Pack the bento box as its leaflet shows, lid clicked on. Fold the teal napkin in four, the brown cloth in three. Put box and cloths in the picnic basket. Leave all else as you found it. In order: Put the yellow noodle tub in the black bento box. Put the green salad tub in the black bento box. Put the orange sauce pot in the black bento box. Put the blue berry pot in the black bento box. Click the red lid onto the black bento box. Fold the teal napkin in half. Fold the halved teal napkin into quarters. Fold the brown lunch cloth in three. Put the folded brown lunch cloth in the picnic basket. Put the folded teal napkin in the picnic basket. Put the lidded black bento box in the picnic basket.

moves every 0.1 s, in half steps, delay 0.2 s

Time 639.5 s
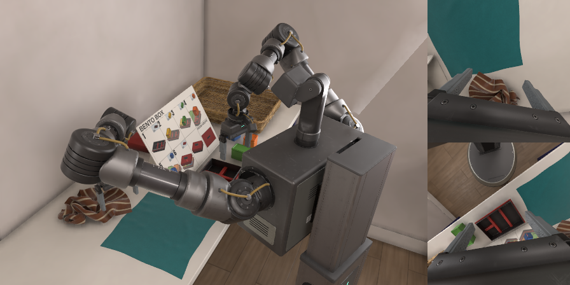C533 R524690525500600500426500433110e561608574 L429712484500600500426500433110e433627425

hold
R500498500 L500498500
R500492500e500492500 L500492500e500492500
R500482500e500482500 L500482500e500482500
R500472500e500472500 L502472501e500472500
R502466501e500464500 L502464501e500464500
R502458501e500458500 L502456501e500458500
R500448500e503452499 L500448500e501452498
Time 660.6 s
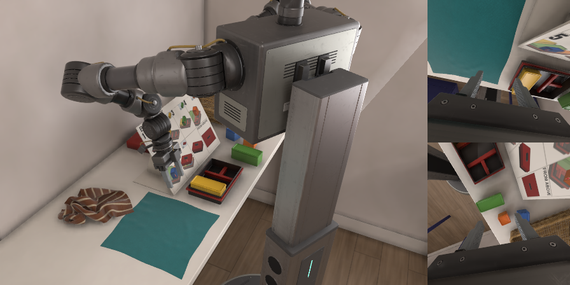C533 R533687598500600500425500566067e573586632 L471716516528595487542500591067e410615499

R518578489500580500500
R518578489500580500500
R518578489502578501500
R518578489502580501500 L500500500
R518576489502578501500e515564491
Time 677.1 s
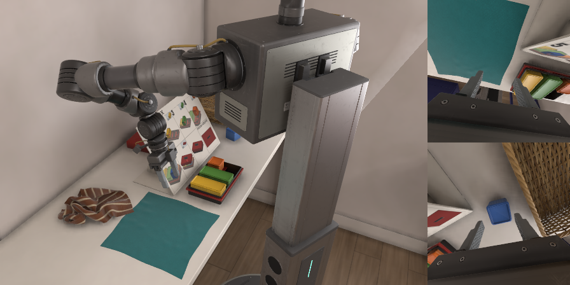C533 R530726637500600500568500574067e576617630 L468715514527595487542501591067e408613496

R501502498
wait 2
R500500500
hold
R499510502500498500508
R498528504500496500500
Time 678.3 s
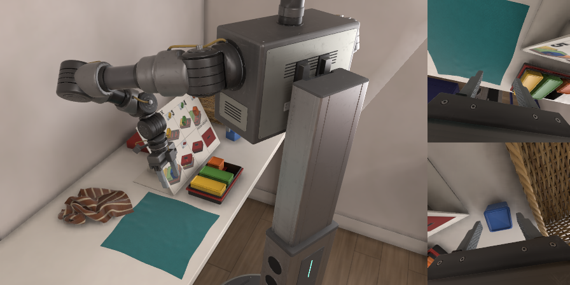C533 R529735638500600500565500576075e573623627 L468716514527595487542501591067e408613496

hold
hold
R502500501500500500476
hold
hold
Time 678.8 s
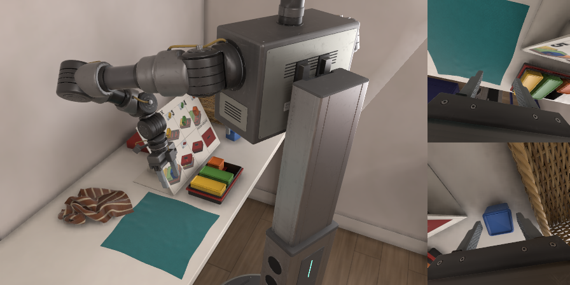C533 R529736638500600500565500576075e573624627 L468715514527595487542501591067e408613496

hold
R500496500
R500482500
R498462499500500500494
R499434497
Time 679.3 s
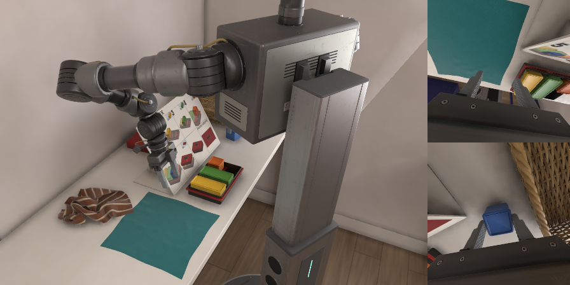C533 R530736638500600500565500576055e573623627 L468716514527595487542501591067e408613496

R500414487e517434525
R498418451500496500500
R495442412498492499500
R491470381498488499500
R491488372501488498500
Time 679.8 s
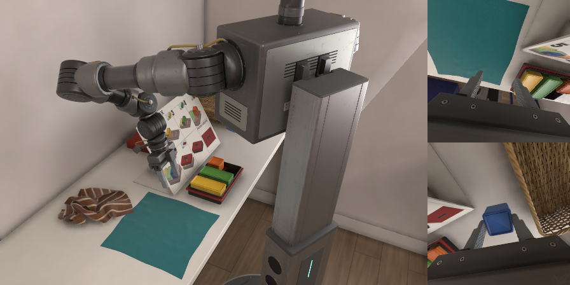C533 R529720633500600500564500577055e577611632 L468715515527595487542501591067e408613496

R492498369500486500500
R491502368500486500500
R492502369498486499500
R491500368498486499500
R492498371498486499500e426522459
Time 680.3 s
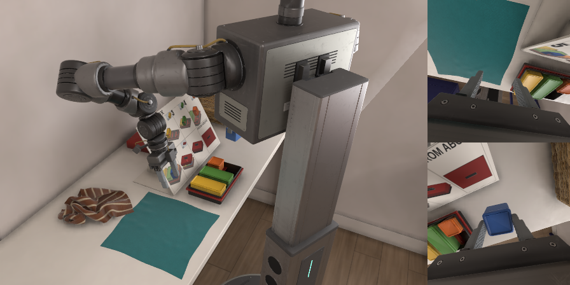C533 R527717605500600501556500583055e571613629 L468716514527595487542501591067e408613496

R492500371500486500500e419524452
R492500379500488500500e421524448
R494500394500490500500
R497500421498492499500
R498500448500494500500
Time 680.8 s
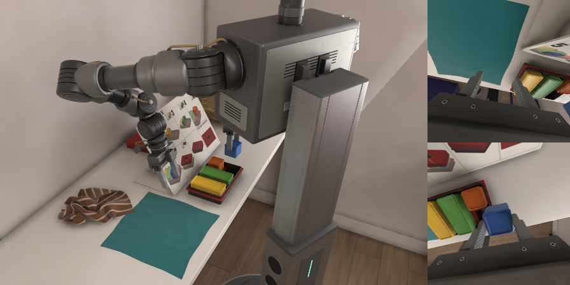C533 R525718572500600500546500589055e551621617 L468716514527595487542501591067e408613496

R501504474
R500506491
R500508500
hold
hold
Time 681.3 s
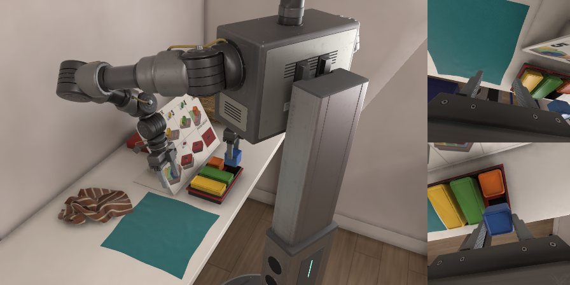C533 R524718562500600500543500590055e546623612 L468715514527595487542501591067e408613496

hold
R500516500
R500534500
R503550499
R501554498
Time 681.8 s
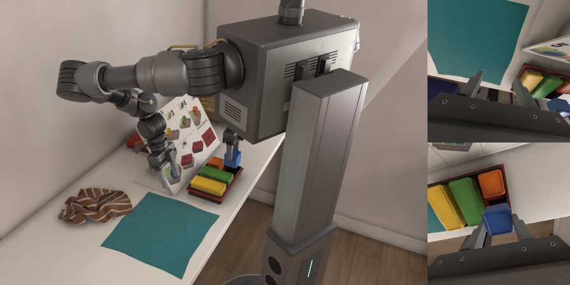C533 R524722562500600500543500590055e547626612 L468716514527595487542501591067e408613496

R500550500
R500542500
R502532501
R500526500
hold
